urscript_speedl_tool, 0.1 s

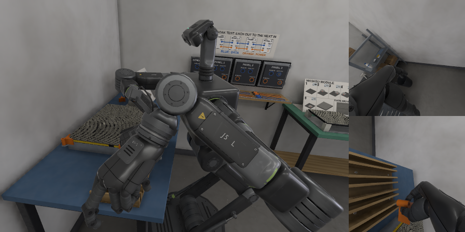R -170 506 661, -28 86 43, -83 1 -56, 1, tips 17 35 124, 16 56 125, 7 45 62, -10 43 56, -22 42 51. L -76 306 242, 0 100 0, 73 0 69, 95, tips 15 8 124, 24 -101 126, 7 -101 125, -10 -40 66, -22 -39 60. Base. Camera 651, 3 44 90, 100 -7 0

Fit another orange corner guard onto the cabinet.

speedl(in_tool([0.009, -0.001, -0.007, 0.00, 0.00, 0.00]), a=5) # right
rq_move(255) # right
set_thumb([-0.001, -0.010, 0.000]) # right
set_index([0.000, 0.000, 0.000]) # right
set_middle([0.000, 0.000, 0.000]) # right
set_ring([0.000, 0.000, 0.000]) # right
set_little([0.000, 0.000, 0.000]) # right
speedl(in_tool([0.000, 0.000, 0.000, 0.00, 0.00, 0.00]), a=5) # left
rq_move(5) # left
set_thumb([0.000, 0.000, 0.000]) # left
set_index([0.000, 0.000, 0.000]) # left
set_middle([0.000, 0.000, 0.000]) # left
set_ring([0.000, 0.000, 0.000]) # left
set_little([0.000, 0.000, 0.000]) # left
set_base([0.000, 0.000, 0.00])
